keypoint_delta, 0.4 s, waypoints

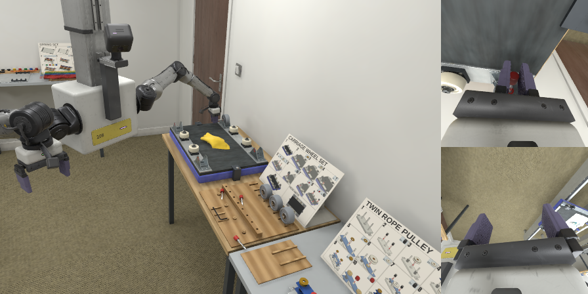R -444 494 703, 0 100 0, -58 0 -82, 94. L 15 822 1973, 11 99 4, -39 0 92, 17. Base. Camera 932, 3 46 89, 100 -7 0

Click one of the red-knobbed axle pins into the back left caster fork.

L513499505508500484494500516 B500500500
